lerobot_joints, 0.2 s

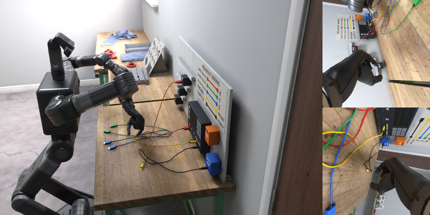R joints 114 5 -122 110 92 -115 106, 352 -157 101, -37 -70 -62, 88 -47 0, 20, tips 15 22 124, 15 71 125, 6 43 75, -10 40 66, -22 39 60. L joints 107 102 -90 140 86 -47 -43, 373 327 194, 66 24 -71, -35 94 0, 19, tips 15 -23 125, 15 -70 126, 7 -44 74, -10 -40 66, -22 -39 59. Torso joints 292. Base. Camera 291 -1503 908, 14 89 -44, 99 -17 -3
{"right_j1.pos": 113.8, "right_j2.pos": 4.9, "right_j3.pos": -122.3, "right_j4.pos": 110.5, "right_j5.pos": 92.4, "right_j6.pos": -115.0, "right_j7.pos": 105.9, "right_grip.pos": 21, "right_thumb_x.pos": 14.8, "right_thumb_y.pos": 22.3, "right_thumb_z.pos": 124.5, "right_index_x.pos": 15.4, "right_index_y.pos": 70.9, "right_index_z.pos": 125.2, "right_middle_x.pos": 5.8, "right_middle_y.pos": 43.3, "right_middle_z.pos": 74.7, "right_ring_x.pos": -9.5, "right_ring_y.pos": 40.3, "right_ring_z.pos": 66.2, "right_little_x.pos": -21.6, "right_little_y.pos": 39.1, "right_little_z.pos": 59.6, "left_j1.pos": 106.7, "left_j2.pos": 102.1, "left_j3.pos": -89.6, "left_j4.pos": 139.7, "left_j5.pos": 85.8, "left_j6.pos": -47.4, "left_j7.pos": -43.1, "left_grip.pos": 20, "left_thumb_x.pos": 14.6, "left_thumb_y.pos": -23.1, "left_thumb_z.pos": 124.5, "left_index_x.pos": 14.6, "left_index_y.pos": -70.5, "left_index_z.pos": 126.0, "left_middle_x.pos": 6.6, "left_middle_y.pos": -43.5, "left_middle_z.pos": 74.1, "left_ring_x.pos": -9.7, "left_ring_y.pos": -40.1, "left_ring_z.pos": 65.8, "left_little_x.pos": -21.6, "left_little_y.pos": -38.9, "left_little_z.pos": 59.3, "t1.pos": 292.2, "forward.pos": 0.0, "left.pos": 0.0, "turn_left.pos": 0.0}

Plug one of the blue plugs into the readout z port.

{"right_j1.pos": 114.1, "right_j2.pos": 3.3, "right_j3.pos": -123.2, "right_j4.pos": 106.9, "right_j5.pos": 101.1, "right_j6.pos": -115.2, "right_j7.pos": 111.7, "right_grip.pos": 21, "right_thumb_x.pos": 14.9, "right_thumb_y.pos": 22.2, "right_thumb_z.pos": 124.5, "right_index_x.pos": 14.8, "right_index_y.pos": 71.4, "right_index_z.pos": 125.2, "right_middle_x.pos": 5.7, "right_middle_y.pos": 43.2, "right_middle_z.pos": 74.6, "right_ring_x.pos": -9.5, "right_ring_y.pos": 40.3, "right_ring_z.pos": 66.3, "right_little_x.pos": -20.7, "right_little_y.pos": 39.3, "right_little_z.pos": 59.9, "left_j1.pos": 106.9, "left_j2.pos": 102.1, "left_j3.pos": -89.3, "left_j4.pos": 139.6, "left_j5.pos": 86.1, "left_j6.pos": -47.6, "left_j7.pos": -43.1, "left_grip.pos": 20, "left_thumb_x.pos": 14.8, "left_thumb_y.pos": -23.5, "left_thumb_z.pos": 124.5, "left_index_x.pos": 14.4, "left_index_y.pos": -70.1, "left_index_z.pos": 125.9, "left_middle_x.pos": 6.6, "left_middle_y.pos": -43.5, "left_middle_z.pos": 74.2, "left_ring_x.pos": -9.8, "left_ring_y.pos": -40.0, "left_ring_z.pos": 66.1, "left_little_x.pos": -21.5, "left_little_y.pos": -38.9, "left_little_z.pos": 59.3, "t1.pos": 290.8, "forward.pos": 0.1, "left.pos": 0.0, "turn_left.pos": 0.0}
